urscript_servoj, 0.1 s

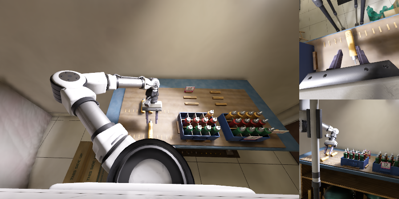R joints -53 101 113 117 -124 -86 -50, 524 -8 875, -63 -1 -78, 3 100 -4, 42. Torso joints 668. Base. Camera 245 1 1452, 61 1 -79, 2 -100 0
servoj([-0.9232, 1.7659, 1.9763, 2.0436, -2.1644, -1.4944, -0.8702])
rq_move(157)
set_torso([0.668])
set_base([0.000, 0.000, 0.0000])

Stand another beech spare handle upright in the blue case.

servoj([-0.9251, 1.7736, 1.9993, 2.0351, -2.1718, -1.4968, -0.8878])
set_base([0.000, 0.000, -0.0001])
